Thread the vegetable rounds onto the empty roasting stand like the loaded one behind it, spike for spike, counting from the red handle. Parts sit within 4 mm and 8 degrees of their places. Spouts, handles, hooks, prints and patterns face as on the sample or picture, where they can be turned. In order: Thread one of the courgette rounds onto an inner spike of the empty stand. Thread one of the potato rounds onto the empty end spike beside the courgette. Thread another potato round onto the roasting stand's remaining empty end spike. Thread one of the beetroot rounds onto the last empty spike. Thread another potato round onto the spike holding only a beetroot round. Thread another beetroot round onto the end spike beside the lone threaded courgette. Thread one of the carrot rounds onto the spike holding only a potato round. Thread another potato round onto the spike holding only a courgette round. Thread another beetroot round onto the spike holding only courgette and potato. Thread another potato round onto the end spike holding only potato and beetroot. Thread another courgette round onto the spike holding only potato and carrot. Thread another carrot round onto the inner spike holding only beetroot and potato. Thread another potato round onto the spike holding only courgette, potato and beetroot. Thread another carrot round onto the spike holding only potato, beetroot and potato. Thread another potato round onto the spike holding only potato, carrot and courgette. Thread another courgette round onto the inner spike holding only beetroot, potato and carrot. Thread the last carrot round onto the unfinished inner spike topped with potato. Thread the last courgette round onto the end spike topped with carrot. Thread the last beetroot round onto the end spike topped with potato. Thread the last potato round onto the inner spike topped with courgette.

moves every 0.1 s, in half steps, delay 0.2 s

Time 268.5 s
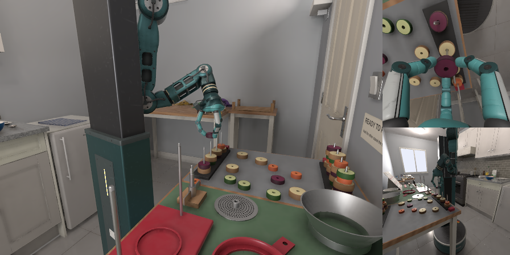C514 R524556450500600500468500595039t500471652i524514651m476514652e458522454

hold
R500510500
R502518499
R500522497
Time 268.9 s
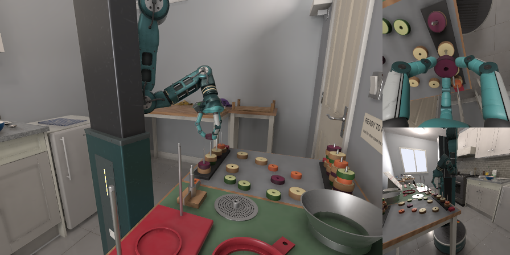C514 R523556450500600500468500595039t500471652i524514651m476514652e457522454

R500522500
R500526500m526484485
R498536501i475485487m525484486
R498552501i476485487m525484486
